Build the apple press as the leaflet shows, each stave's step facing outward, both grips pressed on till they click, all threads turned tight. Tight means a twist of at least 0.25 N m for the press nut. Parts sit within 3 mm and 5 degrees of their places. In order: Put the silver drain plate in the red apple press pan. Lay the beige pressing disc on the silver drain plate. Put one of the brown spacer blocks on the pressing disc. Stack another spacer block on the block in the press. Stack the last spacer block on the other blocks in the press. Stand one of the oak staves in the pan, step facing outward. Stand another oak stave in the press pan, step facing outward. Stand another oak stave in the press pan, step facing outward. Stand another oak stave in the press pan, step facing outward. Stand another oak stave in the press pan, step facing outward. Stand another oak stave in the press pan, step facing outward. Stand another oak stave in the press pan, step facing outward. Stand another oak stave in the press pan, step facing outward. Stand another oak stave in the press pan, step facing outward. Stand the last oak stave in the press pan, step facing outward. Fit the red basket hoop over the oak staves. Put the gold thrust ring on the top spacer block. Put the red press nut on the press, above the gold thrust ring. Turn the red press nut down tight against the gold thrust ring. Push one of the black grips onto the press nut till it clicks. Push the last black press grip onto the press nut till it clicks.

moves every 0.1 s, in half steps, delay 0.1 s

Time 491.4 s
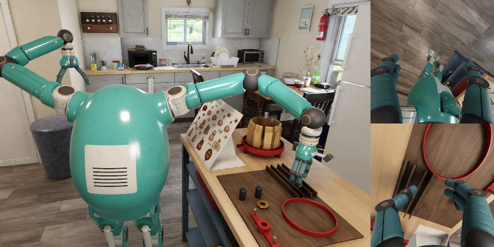C521 R611624438500600500429500430053t500462645i512531647m488531647e574547500 L356566563500600501576500565126t500575645i512426647m488426647e308537513

Rt500505500i500495500m500495500
Rt500505500i500495500m500495500
Rt500505500i500495500m500495500
Rt500505500i500495500m500495500
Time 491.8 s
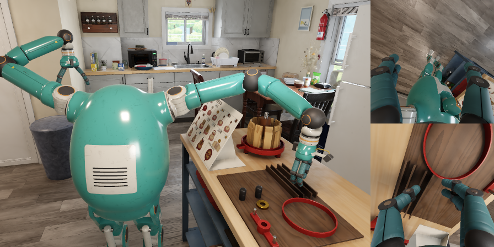C521 R611624438500600500429500430041t500468645i512526646m488526647e574547500 L356566563500600501576500565126t500575645i512426647m488426647e308537513

Rt500505500i500495500m500495500
Rt500505500i500495500m500495500
Rt500505500i500495500m500495500
Rt500505500i500495500m500495500
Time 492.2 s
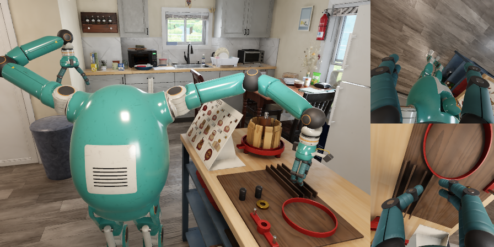C521 R611624438500600500429500430029t500474645i512520646m488520647e574547500 L356566563500600501576500565126t500575645i512426647m488426647e308537513

Rt500505500i500495500m500495500
Rt500505500i500495500m500495500
Rt500505500i500495500m500495500
Rt500501500i500501500m500501500
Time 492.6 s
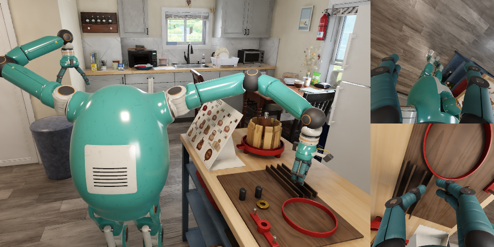C521 R611624438500600500429500430018t500480645i512514647m488514647e574547500 L356566563500600501576500565126t500575645i512426647m488426647e308537513

Rt500491500i500513500m500513500
Rt500484500i500517500m500517500
Rt500477500i500522500m500522500
Rt500477501i500526501m500525501
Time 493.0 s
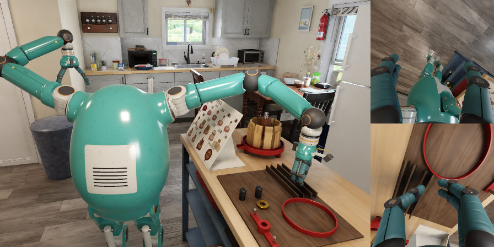C521 R611624438500600500429500430031t500474646i512522647m488522647e574547500 L356566563500600501576500565126t500575645i512426647m488426647e308537513

Rt500473500i500533500m500530500
Rt500471499i500531499m500533499
Rt500472498i500531497m500532497
Rt500473493i500529491m500530491
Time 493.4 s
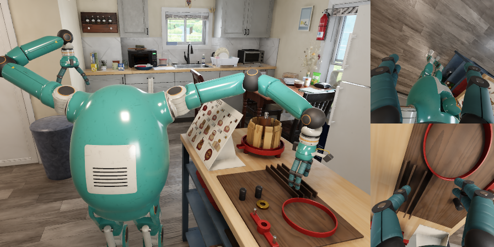C521 R611624438500600500429500430098t500442646i512557648m488556648e574547500 L356566563500600501576500565126t500575645i512426647m488426647e308537513

Rt500475489i500524490m500526488
Rt500475483i500525486m500525485
Rt500481485i500520487m500518488
Rt500491492m500512492
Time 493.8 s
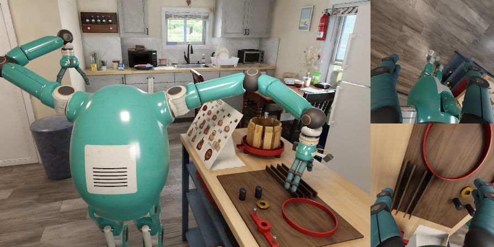C521 R611624438500600500429500430126t500409636i512590638m488590637e574547500 L356566563500600501576500565126t500575645i512426647m488426647e308537513

R501498496t500495495
R501492485t500498498
R500488468
R500496448500502500500
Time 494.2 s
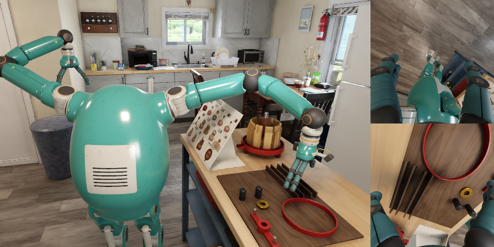C521 R611623436500600500429500430126t500398626i512601629m488602629e575547499 L356566563500600501576500565126t500575645i512426647m488426647e308537513

R501504439
R501508451
R501510464500502500500
R502516453
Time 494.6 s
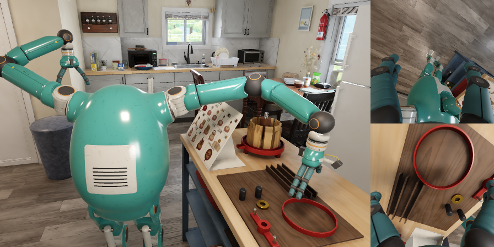C521 R611623425500600500428500431126t500398626i512601629m488603629e575550488 L356566563500600501576500565126t500575645i512426647m488426647e308537513

R503524442499502498500
R501528451
R501526470
R500514487
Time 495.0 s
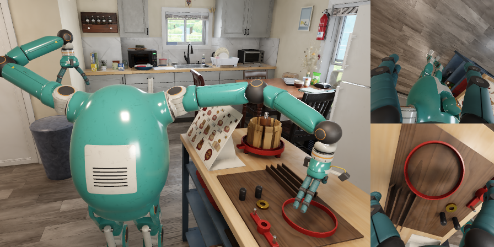C521 R612628415500600500427500432126t500398626i512601629m488603629e574554477 L356566563500600501576500565126t500575645i512426647m488426647e308537513

hold
hold
hold
hold
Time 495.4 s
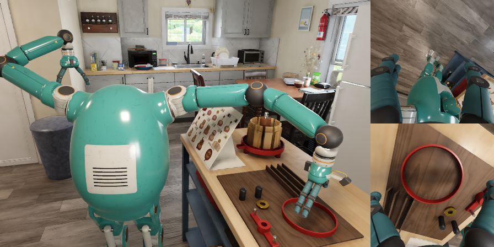C521 R612630413500600500427500432126t500398626i512601629m488603629e574555475 L356566563500600500576500565126t500575645i512426647m488426647e308537513

R499520503
R497540505
R499556504
R499562503t500504503i500495503m500495503
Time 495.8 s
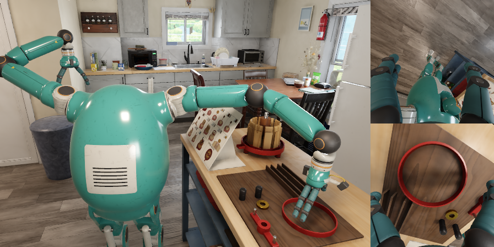C521 R612635414501600500427500432126t500398626i512601629m488603629e574556475 L356566563500600501576500565126t500575645i512426647m488426647e308537513

R500552500t500505505i500494504m500494504
R500536500t500505504i500494503
R500518500t500505504i500494503m500495503
Rt500506505i500495503m500495502
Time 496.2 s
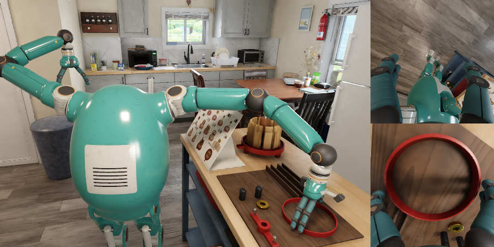C521 R612646414500600500427500432126t500403630i512595633m488597632e573560472 L356566563500600501576500565126t500575645i512426647m488426647e308537513

Ri500494504m500495502
Rt500504504i500500501m500496503
Rt500500499m500495504
Rt500502502m500499501
Rt500512507i500491505m500492504
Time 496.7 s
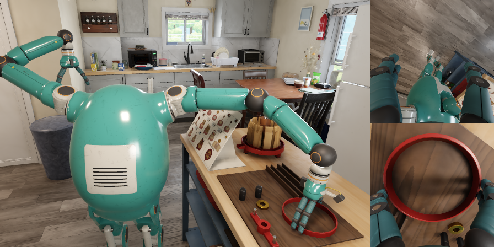C521 R612645414501600500427500432126t500407633i512593635m488592635e573560472 L356566563500600501576500565126t500575645i512426647m488426647e308537513

Rt500523511i500483508m500484507
R500498500t500531513i500477510m500477510
R500486500501500502500
R501470502t500530512i500477510m500477510
R500456506
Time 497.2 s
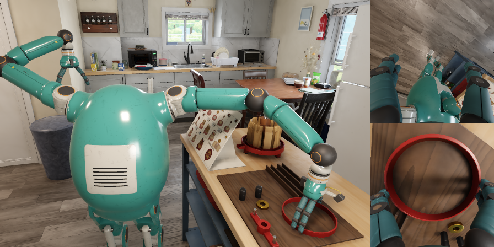C521 R611645414500600501427500432126t500410636i512591636m488590636e573560472 L356566563500600501576500565126t500575645i512426647m488426647e308537513

R499452517
R499454536500498500500
R499458557
R499458576500498500500t500525508i500479508m500481507
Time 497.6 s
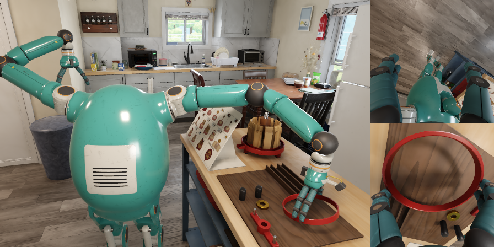C521 R611635417500600500427500431126t500421641i512585639m488581640e574555479 L356566562500600501576500565126t500575645i512426647m488426647e308537514

R499456589500498500500t500529506i500474509m500474509
R497456591500496500500t500482496i500496501m500496501
R497472558t500482496i500498499m500499499
R500492519t500485495i500505497m500506497
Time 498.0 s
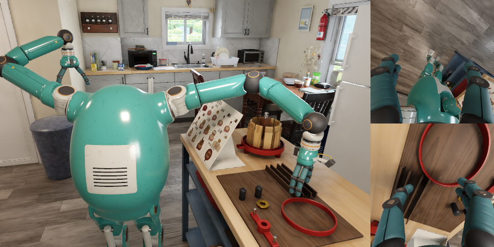C521 R611625436501600499429500430092t500448651i512557650m488556650e575547498 L356566563500600501576500565126t500575645i512426647m488426647e308537514

Ri500500498m500501498
R499500498500500500500t500506499i500497499m500498499
Rt500508499i500496499m500497499
Ri500495500m500496500
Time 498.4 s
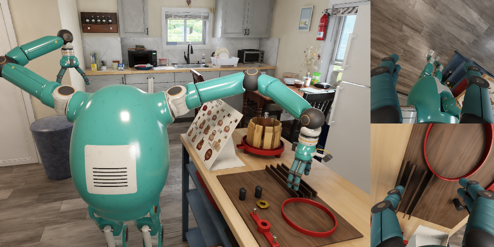C521 R611624438501600499429500429109t500434646i512560647m488560647e574546500 L356566562500600501576500565126t500575645i512426647m488426647e308537513

Rt500504500i500494500m500495500
Rt500503500i500494500m500495500
Rt500503500i500494500m500495500
Rt500504500i500494500m500495500
